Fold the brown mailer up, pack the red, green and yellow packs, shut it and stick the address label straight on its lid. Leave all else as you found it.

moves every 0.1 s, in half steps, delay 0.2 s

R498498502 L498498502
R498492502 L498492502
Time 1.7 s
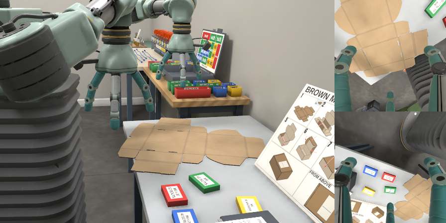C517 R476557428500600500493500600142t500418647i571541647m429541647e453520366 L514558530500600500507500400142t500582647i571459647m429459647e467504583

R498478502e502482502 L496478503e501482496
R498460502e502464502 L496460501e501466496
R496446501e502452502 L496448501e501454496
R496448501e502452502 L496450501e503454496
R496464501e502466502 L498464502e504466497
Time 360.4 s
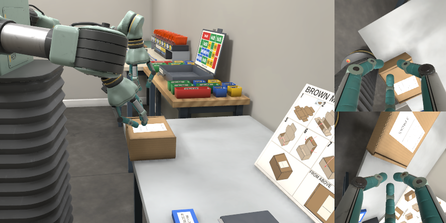C517 R476587501545586525586451513016t500484647i514508647m486508646e471524418 L478574575513599503596486525032t500524647i521488646m480488647e425538622

R421560603507510505500
R431562604506512503500 L501498494
R449558589 L516508470500502502500
R471554568504506501500 L533520443500504502500
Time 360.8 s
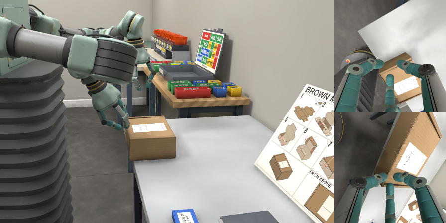C517 R465595515544586526588453508016t500484647i514508647m486508646e472533439 L478575575513599503596486525032t500524647i521488646m480488647e425538622

R487552552 L546530421501506504500
R498550543 L553534412501508504500
R515538534 L557534410499508504500
R534524526 L555534410499508504500
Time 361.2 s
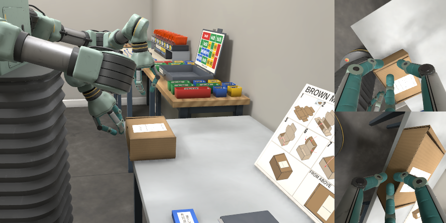C517 R462604525544586526588453505016t500484647i514508647m486508646e469541450 L484579565511599503597488523032t500524647i521488646m480488647e434541614

R547512518e500500498 L553534410499506504500e561540409
R554502513 L548536409501506504500
R560498510 L538538404500504502500
R564496510 L527540402
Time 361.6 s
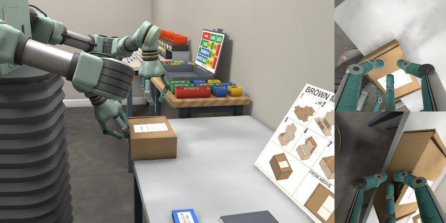C517 R467608529544586526588453505016t500484647i514507646m486507646e469543451 L493585552509600502598491519032t500524647i521488646m480488647e443546601

R564496510 L517542399
R560498508i501502500m500501501 L511538402
R543496504 L507528429
Rm500502501 L502514457
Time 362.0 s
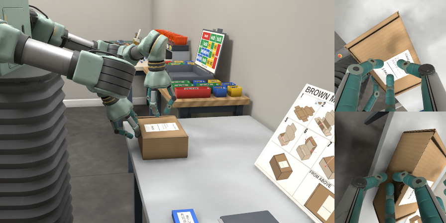C517 R477608531544586526588453505016t500484647i514507646m486507646e469541450 L497592537508600502598492518032t500524647i521488646m480488647e449551588

Ri501503501
hold
R498498500m500501500
hold
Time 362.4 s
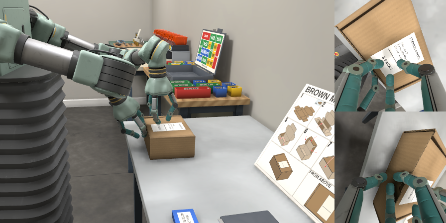C517 R480608531544586526588453505017t500484647i514508647m486508647e470541449 L498594531508600502598492518032t500524647i521488646m480488647e451552583

Rm500500499
R496498497i500501500
R487492492500502500500 L500506498500502500500e495518491
R477482479500504500500 L500516500
R476458457i500499500 L500524498500504500500
R483438432 L500526500
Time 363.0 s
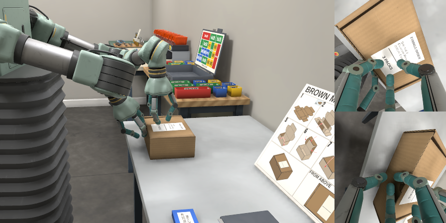C517 R480607531544586526588453504017t500484647i514509647m486508646e470541449 L498594531508600502598492517032t500524647i521488646m480488647e450554583

R497424414498500498500 L498528498
R509424402498498498500 L498526498
R525430398496494499500e506430394 L497518496
R537436396496490499500e497436385 Lm498500500
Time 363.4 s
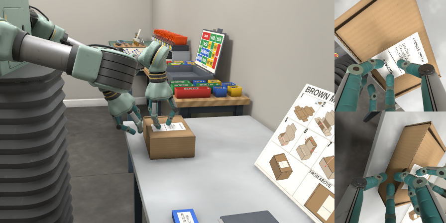C517 R478599521545586525588453504017t500484647i514508647m486509646e472533438 L498599531508600501598492516031t500524647i521488646m480488646e449557582

R547442395494488497500e488442382
R551446394494488497500 L498514500i499499501
R557452394494486497500 Li499499502m497499502
R560456393494484497500
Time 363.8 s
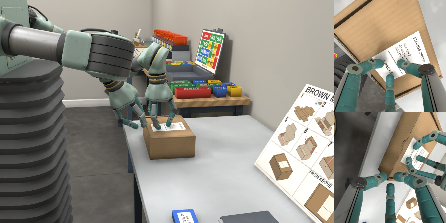C517 R483589504545586525587452509017t500484647i514508647m486509646e471524420 L498599531508600501598492516031t500524647i521488645m481488645e449558581

R562460393494482497500
R561462399494484497500
R547472425496488497500 Li499499502m497499502
hold
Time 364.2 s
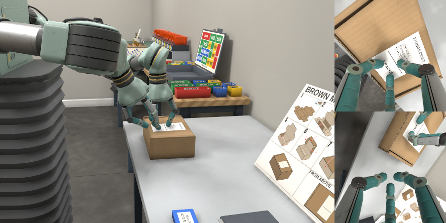C517 R493582488544586526585451518017t500484647i514508647m486509646e465519402 L498599531508600502598492516031t500524647i521488646m480488646e449557581

Lm496499502
Li499499502
Lm496499502
hold
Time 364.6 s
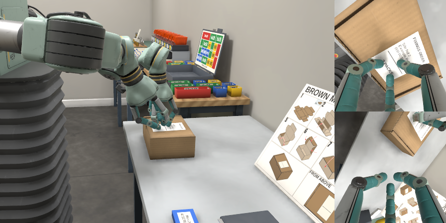C517 R498580480544586527584450523017t500484647i514508647m486509646e462517396 L498599531508600502598492516031t500524647i521488646m480488646e449557581

Lm496499502
Lm496499503
R500500500 Lm495499503
R502500502
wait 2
Li500499502
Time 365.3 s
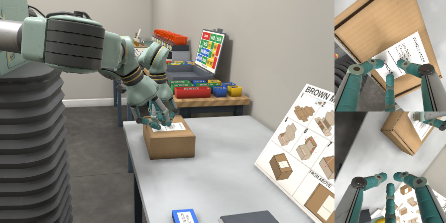C517 R498580480544586527584450522017t500484647i514508647m486509646e463517397 L498599531508600502598492516031t500524647i521488647m481488647e449557581

Lm494499503
Lm493499502
hold
Rt500492500i507504500m493504501 L498508498
Rt500486500i512507500m488507501 L498492498i501499501m493499502
L498474498
L496456499
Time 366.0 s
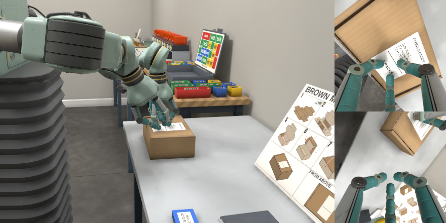C517 R498580481544586527584450522023t500480647i517510647m484510647e463517397 L498598532508600502598492516031t500524647i520488647m480488647e449557582

L492440519499500496500i500500499m499500500
L487430552499500494500m504500499
L483426587501500492500i500501499m505501498e480458577
L480424608501500492500e469456589
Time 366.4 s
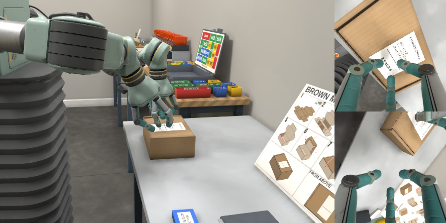C517 R498580480544586527584450522044t500470647i526515647m475515647e463517396 L498593532509600502598491516035t500524647i521487647m474487648e450551586

L479430618501500494500e461460590
L478442622
L478456626500500498500
L477466630
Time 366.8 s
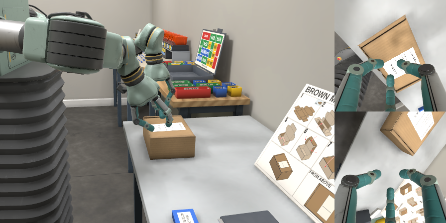C517 R498580481544586527584450522044t500470647i526515647m474515647e463517396 L496582549513599502598487516032t500524647i521488647m479488647e444544600

L477472632
L477474634e433492569
L480478612
L485484573
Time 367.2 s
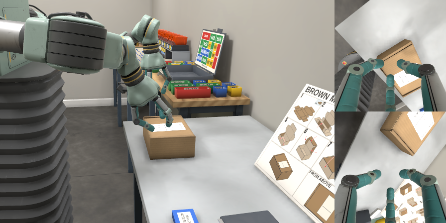C517 R498580481544586527584450522044t500470647i526515647m474515647e463517396 L492576569514599502598486516032t500524647i521488647m479488647e434541614

R498498498
hold
hold
hold
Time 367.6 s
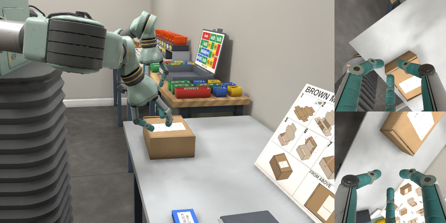C517 R498580481544586526584450523044t500470647i526515647m474515647e463517396 L490574581514599502598486516032t500524647i521488647m479488647e429541618

L498498500
hold
hold
hold
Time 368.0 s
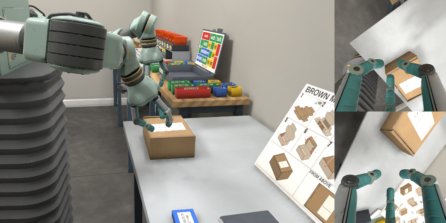C517 R498580481544586526584450523044t500470647i526515647m474515647e463517396 L490574581513599502598486516032t500524647i521488647m479488647e429541618

hold
R496496497
hold
hold
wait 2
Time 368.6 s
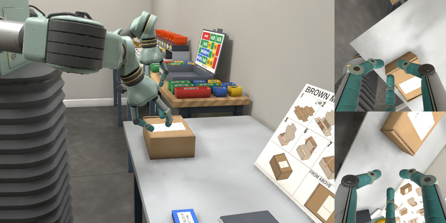C517 R498580480544586526584450522044t500470647i526515647m474515647e462517396 L490574581513599502598486516032t500524647i521488647m479488647e429541618

hold
hold
hold
hold
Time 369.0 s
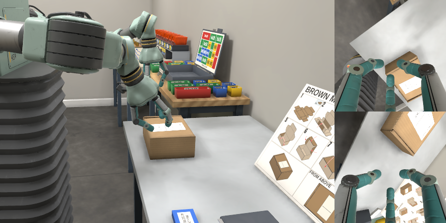C517 R498580480544586526584450522044t500470647i526515647m474515647e462517396 L490574581513599502598486516032t500524647i521488647m479488647e429541618

hold
hold
hold
hold
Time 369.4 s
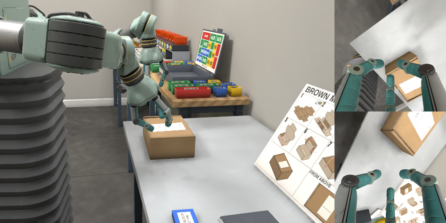C517 R498580480544586526584450522044t500470647i526515647m474515647e462517396 L490574581513599502598486516032t500524647i521488647m479488647e429541618

done
